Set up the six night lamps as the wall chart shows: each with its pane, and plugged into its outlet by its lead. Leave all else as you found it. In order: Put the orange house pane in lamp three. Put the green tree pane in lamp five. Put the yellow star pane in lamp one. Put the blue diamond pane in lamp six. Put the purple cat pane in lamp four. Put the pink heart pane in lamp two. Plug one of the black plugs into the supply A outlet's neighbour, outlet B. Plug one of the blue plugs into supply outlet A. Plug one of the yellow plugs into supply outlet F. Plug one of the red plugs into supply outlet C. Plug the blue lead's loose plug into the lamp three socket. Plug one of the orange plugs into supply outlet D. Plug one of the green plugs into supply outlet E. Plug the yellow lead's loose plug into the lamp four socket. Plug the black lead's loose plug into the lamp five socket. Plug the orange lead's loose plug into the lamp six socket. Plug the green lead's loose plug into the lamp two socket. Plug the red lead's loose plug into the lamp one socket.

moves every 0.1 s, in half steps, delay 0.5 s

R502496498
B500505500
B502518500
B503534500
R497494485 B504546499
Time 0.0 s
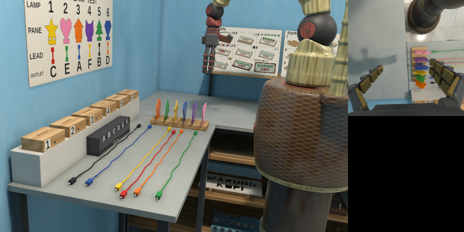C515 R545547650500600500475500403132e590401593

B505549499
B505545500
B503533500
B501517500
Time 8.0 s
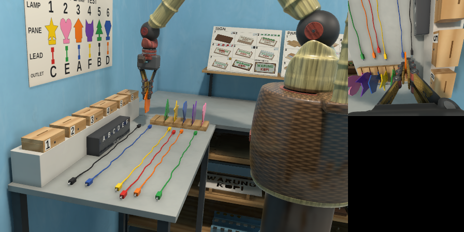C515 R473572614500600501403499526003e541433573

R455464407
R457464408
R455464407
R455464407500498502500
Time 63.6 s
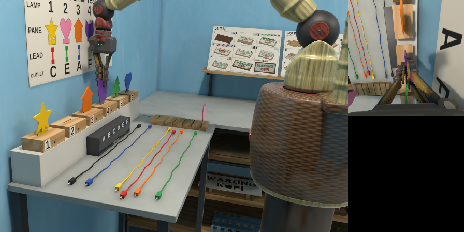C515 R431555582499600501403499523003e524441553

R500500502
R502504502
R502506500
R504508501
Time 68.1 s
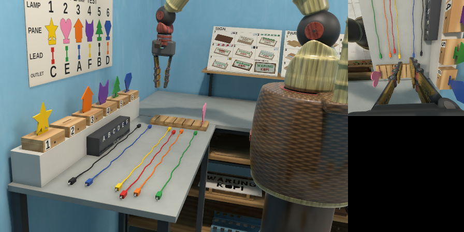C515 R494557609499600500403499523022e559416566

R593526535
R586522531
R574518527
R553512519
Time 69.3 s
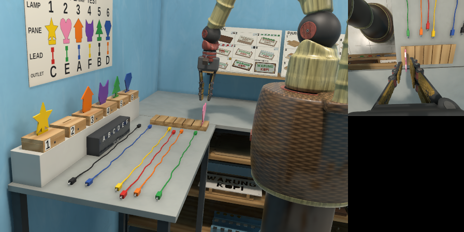C515 R540572627499600500403499523022e576416579

hold
hold
R501496496
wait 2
R504516501
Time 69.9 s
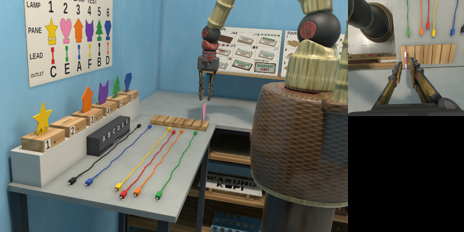C515 R540572627499600500403499523022e576416579

R507538505502500498500
R505554503
R502556500
R503550496
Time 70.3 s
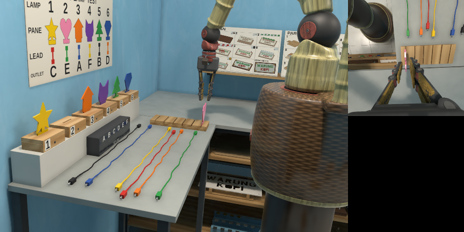C515 R540572627499600500403499523022e576416579

R503538495
R501518496
hold
hold
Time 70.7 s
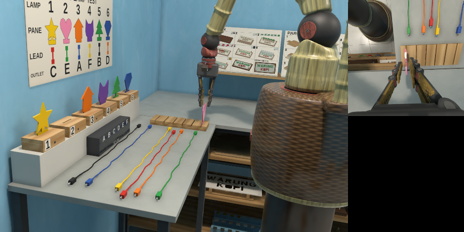C515 R540581628500600501403500523022e573421583

R502496498500500500478
hold
hold
hold
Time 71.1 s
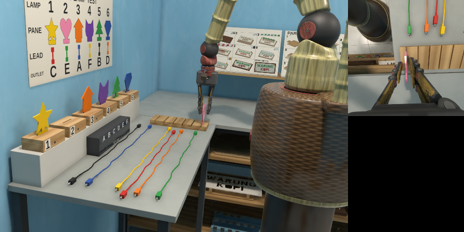C515 R540588628500600501403500523022e570427586

hold
hold
hold
hold
hold
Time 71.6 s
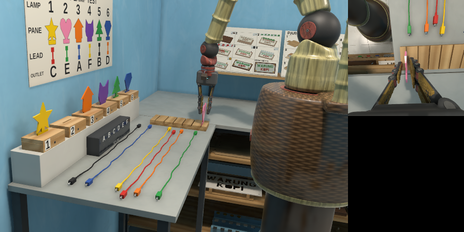C515 R540588628500600501403500523022e570427586

hold
hold
hold
R500470492
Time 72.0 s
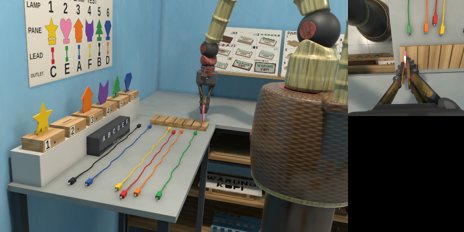C515 R540588628500600501403500523004e570427586

R491444484
R465442458498500500500
R440460431
R424472420
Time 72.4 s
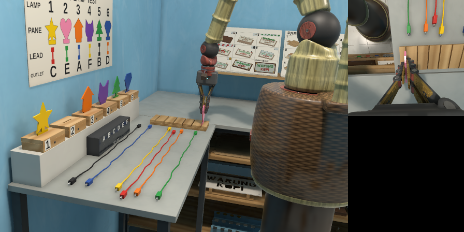C515 R540588628499600501403499523003e571427586

R423476417
R425476418
R427474418
R425472418
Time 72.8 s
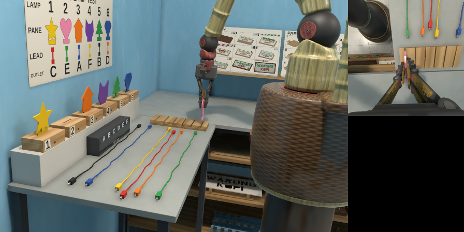C515 R537580624500600501403499523003e571421581

R425472418
R423472417
R425474418
R423474417
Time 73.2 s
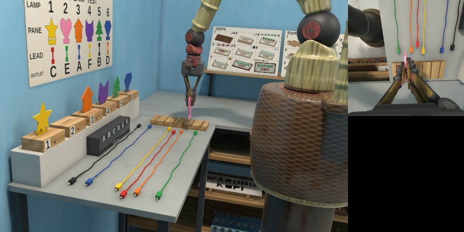C515 R520575608500600501403500523003e564418570

R425474418
R424474420
R424474420
R424474420
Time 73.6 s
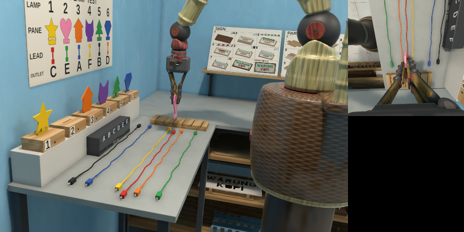C515 R504570591500600501403500523003e557416559

R424474420
R424474420
R424474420
R424474422
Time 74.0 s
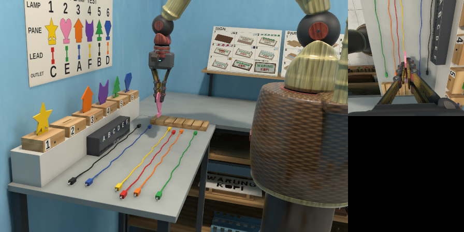C515 R487565574500600501403500523003e551416549

R424472422
R426474422498502502500
R428474422
R426474422
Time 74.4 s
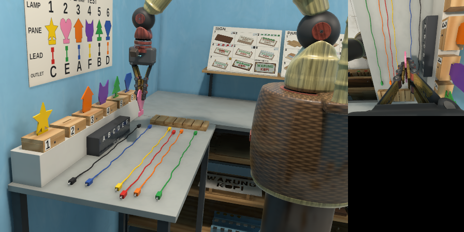C515 R470560557500600501403500523003e545418540

R426474422
R424480430
R422488440
R421500454
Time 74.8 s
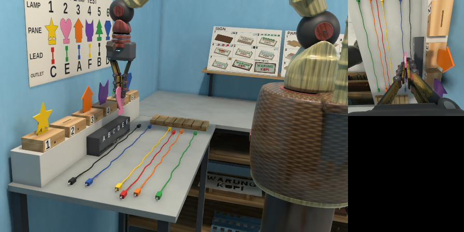C515 R454555540500600501403500524003e537422532

R425510469
R435514479
R446512485
R471504492
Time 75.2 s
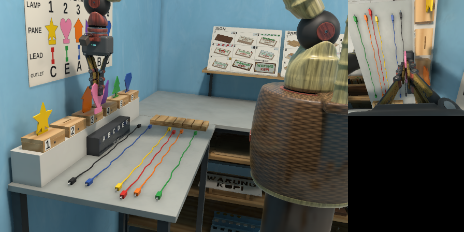C515 R437550524500600500403500524003e529429524

hold
hold
hold
R502498502
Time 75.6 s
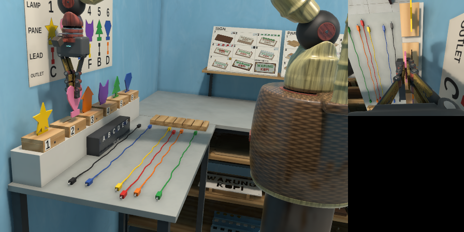C515 R420552516501600500403501524003e519443520

hold
R499504504
R500512510
R500514512
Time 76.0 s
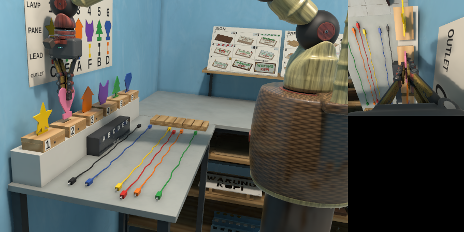C515 R416553515499600500403499524003e516447520

R501510506
R502504502
R502502500
R500500502
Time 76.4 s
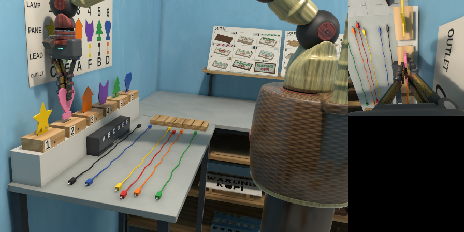C515 R416554515500600500403500524003e516448520

hold
R499502504
R502504502
R504508503
